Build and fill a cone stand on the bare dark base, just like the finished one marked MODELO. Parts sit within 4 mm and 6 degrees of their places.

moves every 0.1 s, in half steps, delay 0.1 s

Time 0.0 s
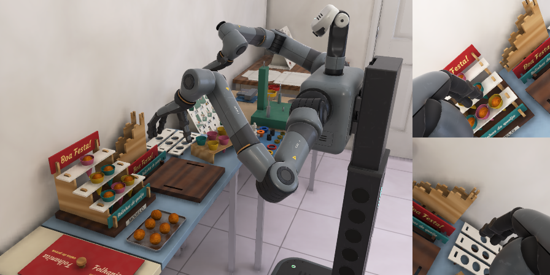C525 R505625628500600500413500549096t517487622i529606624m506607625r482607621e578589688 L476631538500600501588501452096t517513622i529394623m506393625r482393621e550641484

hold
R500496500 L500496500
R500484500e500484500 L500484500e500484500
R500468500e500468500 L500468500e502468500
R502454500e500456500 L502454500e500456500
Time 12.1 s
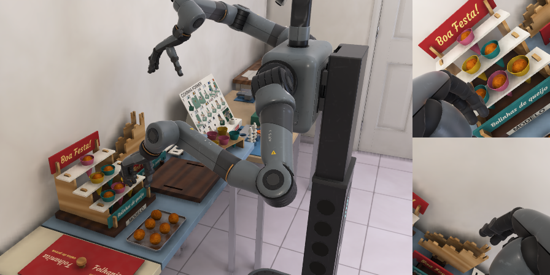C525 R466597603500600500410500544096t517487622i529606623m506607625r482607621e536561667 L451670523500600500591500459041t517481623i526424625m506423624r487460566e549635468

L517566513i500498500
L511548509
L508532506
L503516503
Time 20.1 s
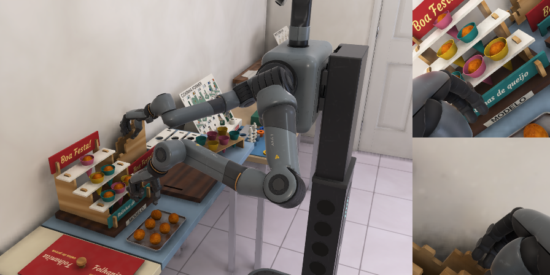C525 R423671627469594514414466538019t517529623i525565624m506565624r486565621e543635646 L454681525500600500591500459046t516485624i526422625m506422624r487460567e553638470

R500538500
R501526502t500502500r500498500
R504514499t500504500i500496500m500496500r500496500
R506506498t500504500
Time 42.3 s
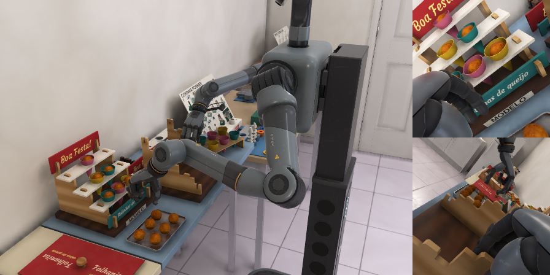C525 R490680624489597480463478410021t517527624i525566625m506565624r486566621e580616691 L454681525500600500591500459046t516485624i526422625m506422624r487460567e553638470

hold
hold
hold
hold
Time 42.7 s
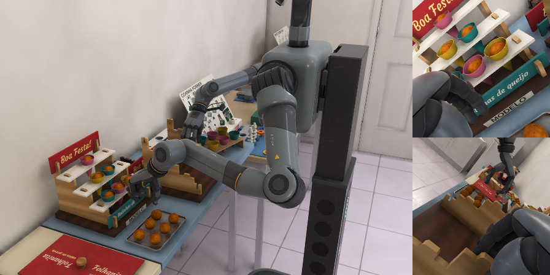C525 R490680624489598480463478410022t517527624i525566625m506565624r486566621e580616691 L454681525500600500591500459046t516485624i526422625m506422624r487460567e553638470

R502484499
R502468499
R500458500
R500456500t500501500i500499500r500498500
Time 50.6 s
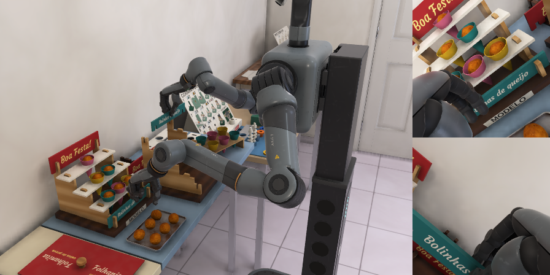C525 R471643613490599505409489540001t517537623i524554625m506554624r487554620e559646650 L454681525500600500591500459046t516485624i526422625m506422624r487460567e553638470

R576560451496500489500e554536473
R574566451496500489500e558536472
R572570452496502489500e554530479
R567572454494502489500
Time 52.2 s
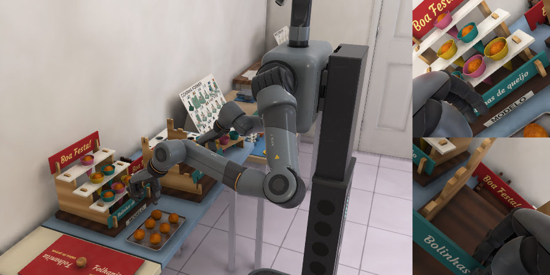C525 R504682591507600497408507539001t517537623i524554625m506554624r487554620e584657644 L454681525500600500591500459046t516485624i526422625m506422624r487460567e553638470

R503512497501490504500
R502512499
R502516499
R500520500
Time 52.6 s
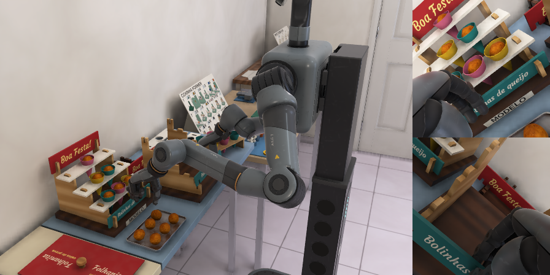C525 R504685590505600498406506534001t517537623i524554625m506554624r487554620e585657646 L454681525500600500591500459046t516485624i526422625m506422624r487460567e553638470

R500520500
R500518500
R498512501
R494506502
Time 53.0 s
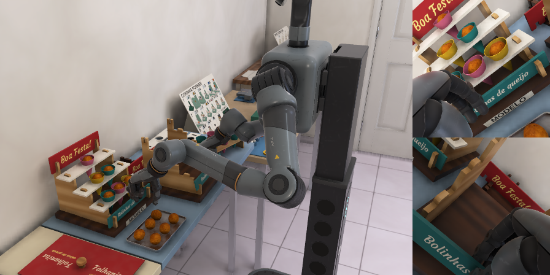C525 R504689590505600498406506535001t517537623i524554625m506554624r487554620e586657647 L454681525500600500591500459046t516485624i526422625m506422624r487460567e553638470

R492500503
R495500504501500502500
R501502502506500511500t502518493i499489495m500493496r500499500
R506502498509500520500
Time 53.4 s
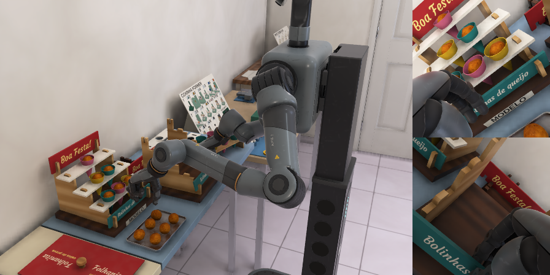C525 R503689591502600500406502534001t517537623i524554624m506554624r487554621e586657647 L454681525500600500591500459046t516485624i526422625m506422624r487460567e553638470

R508504497511500526500
R509506497510500524500
R506506498507500514500
R502502499
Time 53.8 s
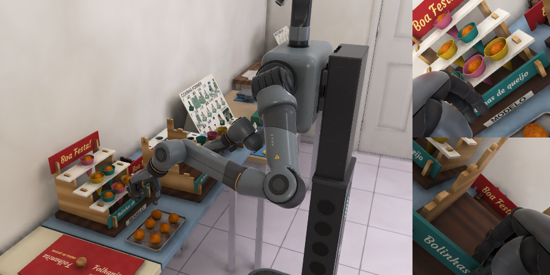C525 R504690590487599507407485534001t517537623i524554624m506553624r487554621e590657649 L454681525500600500591500459046t516485624i526422625m506422624r487460567e553638470

hold
hold
R500506500499500498500
R500512500499500496500e497498503
R500514500496500495500e496498501
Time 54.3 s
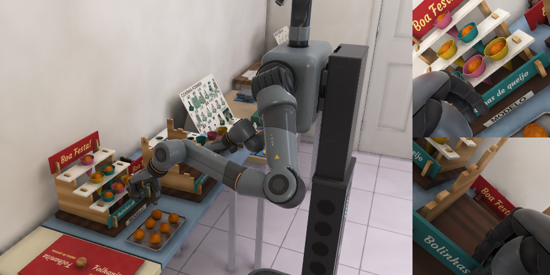C525 R504691590487599507407486534001t517537623i524554624m506553624r487554621e589656649 L454681525500600500591500459046t516485624i526422625m506422624r487460567e553638470

R500514500496500495500t501514495i499492497m500495498e498500501
R500510500t500505499i500497499m500498499
Rt500499500i500501500m500501500r500501500
Rt500499500i500501500m500501500r500502500
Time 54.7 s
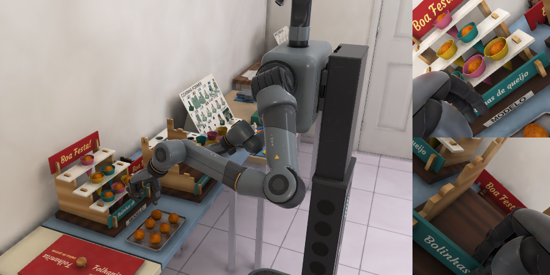C525 R504693590490599505407489534003t517536624i524555625m506554624r487554621e589656649 L454681525500600500591500459046t516485624i526422625m506422624r487460567e553638470

Rt500498500i500502500m500502500r500502500
Rt500498500i500502500m500502500r500503500
Rt500495500i501506500m500507500r499507500
Ri501506500m500507500r499508500
hold
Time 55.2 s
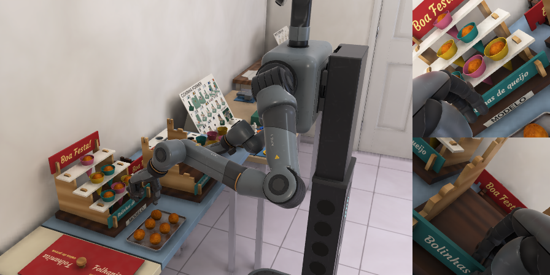C525 R504693590490599505407489534012t517531624i525560625m506560624r486560621e589656649 L454681525500600500591500459046t516485624i526422625m506422624r487460567e553638470

Ri500503500
Rm500501500
hold
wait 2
R500484500t500494500i501505500m500506500r499506500
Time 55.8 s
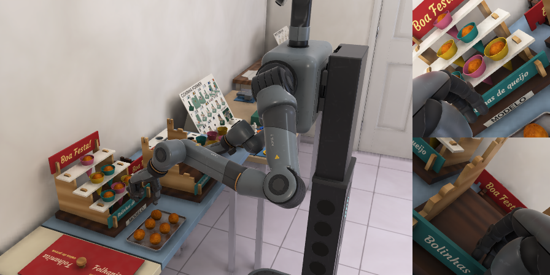C525 R504693590490599505407489534018t517530624i525564625m506563624r486564621e589656649 L454681525500600500591500459046t516485624i526422625m506422624r487460567e553638470

R500472500t500489500i501511500m500512500r499511500
R500470500t500485500i501515500m500516500r499515500
R500476500t500488500i501512500r499511500
R500486500
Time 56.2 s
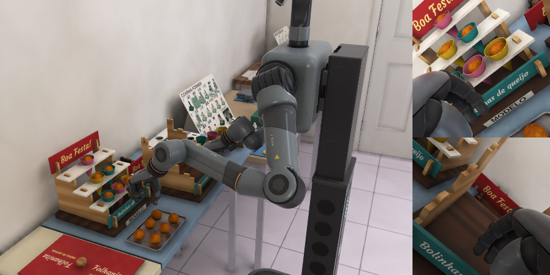C525 R504688590490599505407489534044t517517624i526577625m506578624r485577621e589657649 L454681525500600500591500459046t516485624i526422625m506422624r487460567e553638470

Ri500502500
hold
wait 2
Rt500497501i500504501m500502501r500499500
Rt500490501i501512501m500508501r501487496
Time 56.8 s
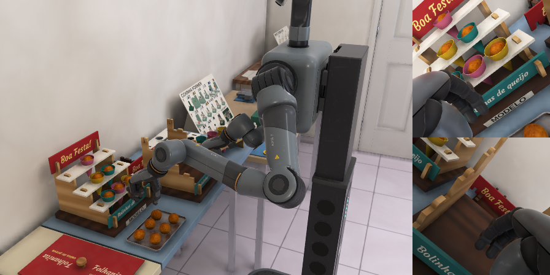C525 R504687590490599505407489534052t516512624i527581625m506581624r484581621e588657649 L454681525500600500591500459046t516485624i526422625m506422624r487460567e553638470

Rt500482500i502516501m500517501r502469480
Rt501480498i502519498m500521500r502463457
Rt501485497i501513497m500517499r501477455
Rr500492470
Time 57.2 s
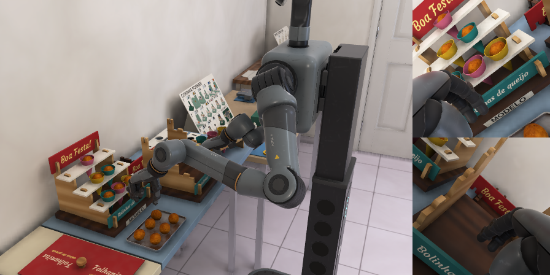C525 R504687590490599505407489534093t517492623i529602625m506601626r487543587e588657649 L454681525500600500591500459046t516485624i526422625m506422624r487460567e553638470

Rt500497499
Rr500500496
R500496500t500502501i499493502m500498500
R501482502t500508502i499487502m500492500
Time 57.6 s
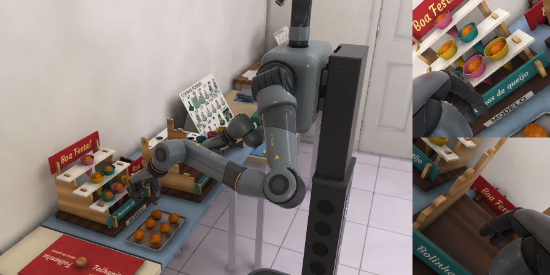C525 R504687590490599505407489534096t517487622i529606623m506607625r487540567e588657649 L454681525500600500591500459046t516485624i526422625m506422624r487460567e553638470

R499466504499500498500t500511502i499485501m500488500
R500446517t500511501i499489500m500488500e489496506
R500428532499502498500t500511500i499491500m500488500e489494512
R500426555499502496500t499510500i500496500m500489500e497490522
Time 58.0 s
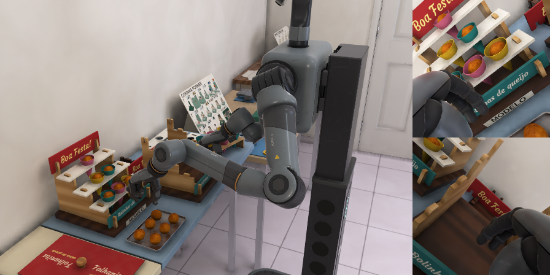C525 R504678593491599504407490534074t517500624i527589625m506593625r487540567e587656650 L454681525500600500591500459046t516485624i526422625m506422624r487460567e553638470

R498434575499502496500t499504500i500497500m500495500e505486534
R496448588t500503500m500497500
R495462595499502498500t500502500
R490476601499502496500t500502500
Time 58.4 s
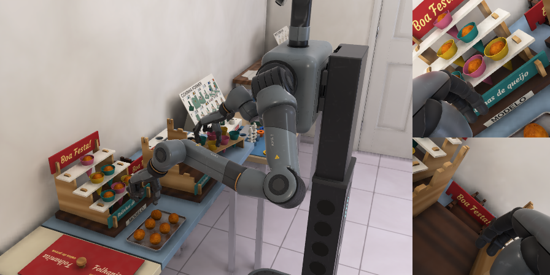C525 R503665609493600503407492536061t517507624i527585625m506585625r487540567e591652659 L454681525500600500591500459046t516485624i526422625m506422624r487460567e553638470

R488484601t500500499m500499500
R484492601501502497500t500507500i500496500m500495500r500500498e533472548
R482502601501502497500t500499500i500501500m500499500r500499500
R478510603499502498500t500501500i500501500m500501500
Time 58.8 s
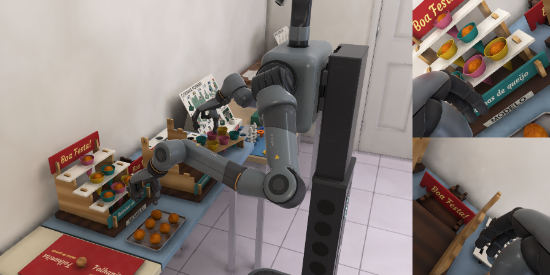C525 R501662631496600503407495537055t517511624i527583625m506582625r487540566e598647668 L454681525500600500591500459046t516485624i526422625m506422624r487460567e553638470

R476514601499502498500t500499500i500501500r500500501
R472520596499502498500
R469528593499504498500
R464534591499504498500
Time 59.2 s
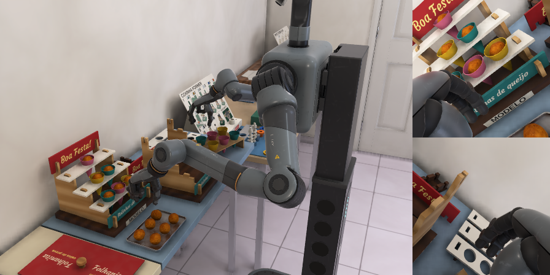C525 R495666652498600501408497538058t517510624i527584625m506584625r487540567e601642673 L454681525500600500591500459046t516485624i526422625m506422624r487460567e553638470

R460540588499502498500
R456548581499502498500
R455556573499502498500
R454564558e469498502
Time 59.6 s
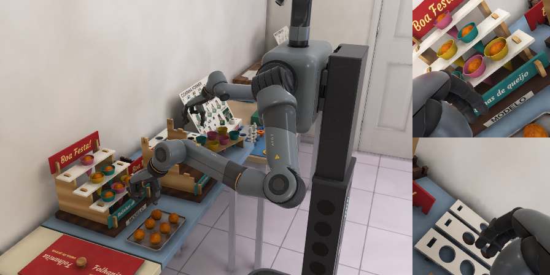C525 R486675670500600500408500540058t517510624i527584625m506584625r487540567e597640675 L454681525500600500591500459046t516485624i526422625m506422624r487460567e553638470

R458570544
R469566528
R481560513
R489544504
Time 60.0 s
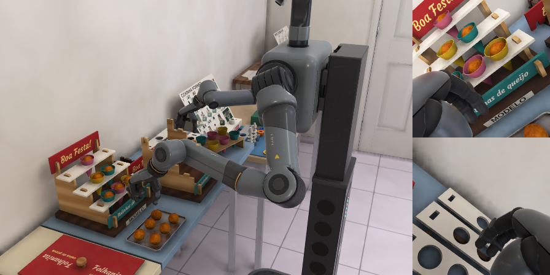C525 R479689679501600500408501540058t517510624i527584625m506584625r487540567e591642674 L454681525500600500591500459046t516485624i526422625m506422624r487460567e553638470

R496532499
R499516498
hold
hold
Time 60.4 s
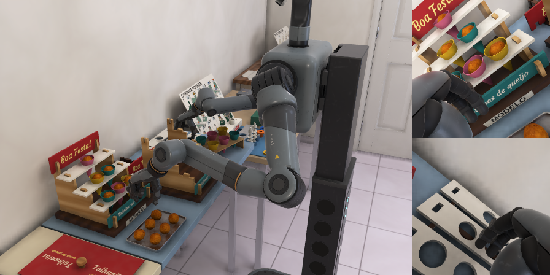C525 R478695680500600501408500540058t517510624i527584625m506584625r487540567e590643672 L454681525500600500591500459046t516485624i526422625m506422624r487460567e553638470

R501516502
R501532502
R501534502498500501500
R502528499
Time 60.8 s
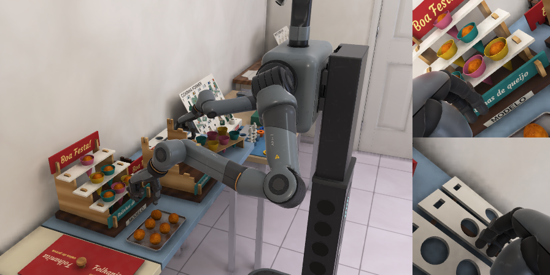C525 R478699680500600500408500540058t517510624i527584625m506584625r487540567e590644671 L454681525500600500591500459046t516485624i526422625m506422624r487460567e553638470

R505520496
R509512495
R509508497
R508506497
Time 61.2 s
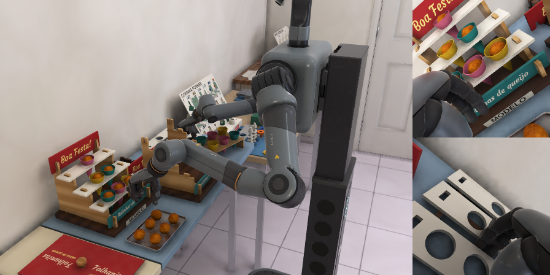C525 R479703679500600500408500540058t517510624i527584625m506584625r487540567e592645670 L454681525500600500591500459046t516485624i526422625m506422624r487460567e553638470

hold
hold
Rt500503500i500498500m500497500
Rt500505500i500496500m500495500
Ri500496500m500495500
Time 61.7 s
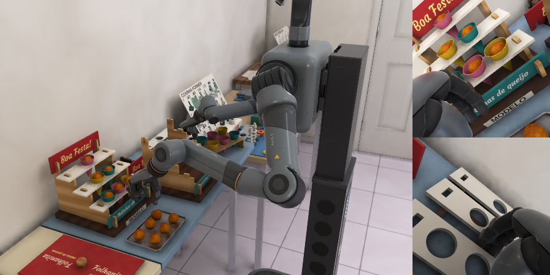C525 R480704679500600500408500540055t517511624i527583625m506583625r487540567e592645670 L454681525500600500591500459046t516485624i526422625m506422624r487460567e553638470

Rt500499500i500500499m500500499
Rt500504500i500499500m500499500r500500499
Rt500508499i500497500m500497499r500500497
Rt501509499m500496499
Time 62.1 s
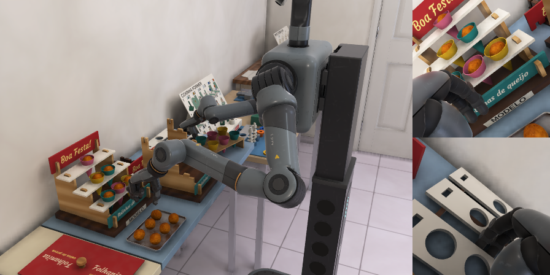C525 R480704679500600500408500540054t517512624i527582625m506582625r487540566e592645670 L454681525500600500591500459046t516485624i526422625m506422624r487460567e553638470

Ri500496499m500495499r500500497
Rr500500497
Ri500496500r500500497
Rr500500497
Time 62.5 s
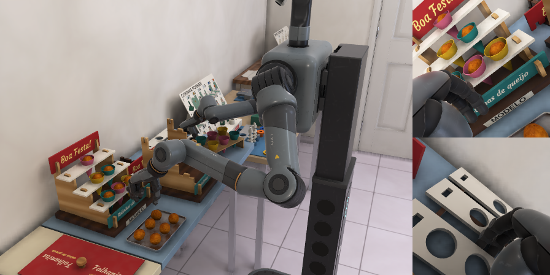C525 R480704679500600500408500540052t517513623i527581624m506581624r487540562e592645670 L454681525500600500591500459046t516485624i526422625m506422624r487460567e553638470

R500498500
R500484500t500508500r500501497
R500466500
R502446499
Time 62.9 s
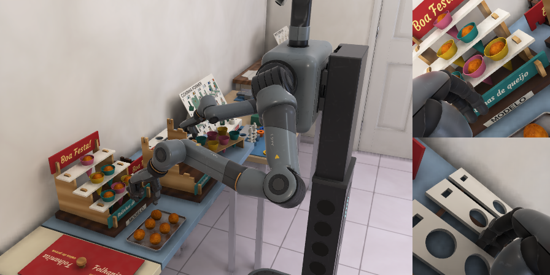C525 R480701679500600500408500540052t517513624i527581625m506581624r487541559e592644671 L454681525500600500591500459046t516485624i526422625m506422624r487460567e553638470

R504428499t500508499r500501498
R506410498e505476528
R510400492e504472530
R515394488
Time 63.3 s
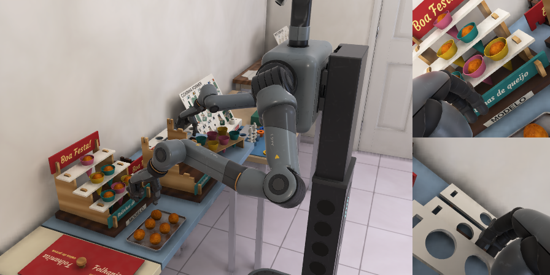C525 R480685679499600500408500540052t516513624i527581625m506581624r487542556e594640676 L454681525500600500591500459046t516485624i526422625m506422624r487460567e553638470

R521396480
R527400467
R532408453
R537424434
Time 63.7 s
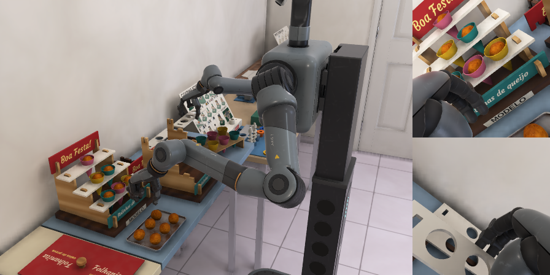C525 R485663673499600500408499540052t516513623i527581625m506581624r487542556e595636679 L454681525500600500591500459046t516485624i526422625m506422624r487460567e553638470

R538442419
R536462407
R533480400
R527496395
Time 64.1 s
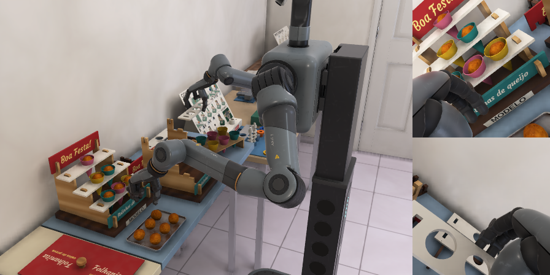C525 R493652655499600500408499540052t516513623i527581625m506581624r487542556e594638677 L454681525500600500591500459046t516485624i526422625m506422624r487460567e553638470

R522506393
R519516394
R517524395e460522469
R511532397e459522466
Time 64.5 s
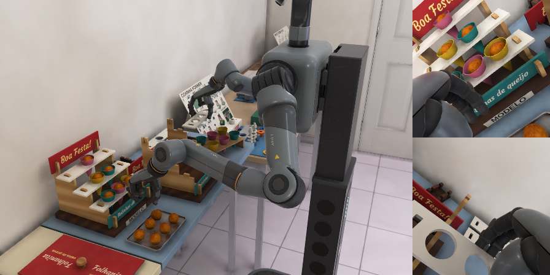C525 R498654633499600500409499540052t516513623i527581625m506581624r487542556e587644671 L454681525500600500591500459046t516485624i526422625m506422624r487460567e553638470

R507538398
R503542399499500498500
R500548403
R495554411
